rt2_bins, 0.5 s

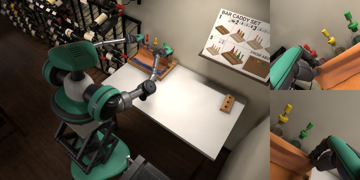R 797 -114 150, 37 2 -93, 93 2 37, 0, tips 16 36 125, 24 49 125, 6 51 126, -10 43 56, -22 42 51. L 787 125 157, 38 2 -92, -92 -3 -38, 0, tips 15 -35 125, 25 -50 126, 6 -51 125, -10 -43 56, -22 -41 51. Base. Camera -304 -698 1169, 49 41 -77, 63 -77 -1

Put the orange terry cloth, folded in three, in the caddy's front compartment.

0 114 128 129 130 122 123 255 128 128 128 128 128 128 128 128 128 128 128 128 128 128 128 117 128 127 127 125 122 255 128 128 128 128 128 128 128 128 128 128 128 128 128 128 128 128 128 128
